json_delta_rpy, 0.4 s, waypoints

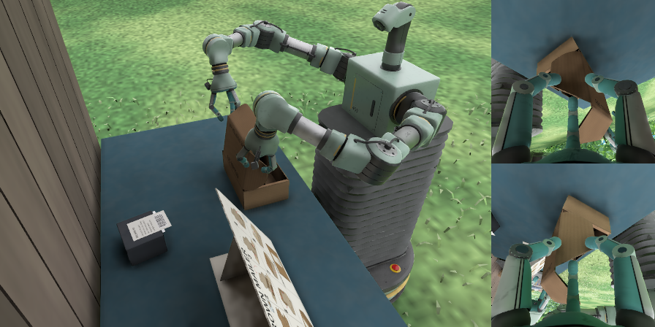R 563 -149 214, -2 40 -92, -100 5 4, 44, tips 0 -30 147, 26 15 147, -26 15 147. L 570 150 215, 3 -37 -93, 100 -6 5, 44, tips 0 30 147, 26 -15 147, -26 -15 147. Base. Camera 858 941 853, -24 -76 -61, -94 33 -3

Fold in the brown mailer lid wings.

{"right": {"position": {"x": -0.6, "y": 4.4, "z": -16.0}, "rotation": {"roll": 7.6, "pitch": 11.1, "yaw": -12.2}, "thumb": {"thumb_x": 0.0, "thumb_y": -0.2, "thumb_z": 0.0}, "index": {"index_x": 0.3, "index_y": 0.3, "index_z": 0.1}, "middle": {"middle_x": -0.4, "middle_y": 0.1, "middle_z": 0.1}}, "left": {"position": {"x": -4.5, "y": -6.9, "z": -16.0}, "rotation": {"roll": -7.8, "pitch": 16.9, "yaw": 16.7}, "thumb": {"thumb_x": 0.0, "thumb_y": -0.1, "thumb_z": 0.3}, "index": {"index_x": 0.3, "index_y": -0.3, "index_z": 0.1}, "middle": {"middle_x": -0.5, "middle_y": -0.4, "middle_z": 0.1}}, "base": {"forward": 0.0, "left": 0.2, "turn_left": 0.0}}
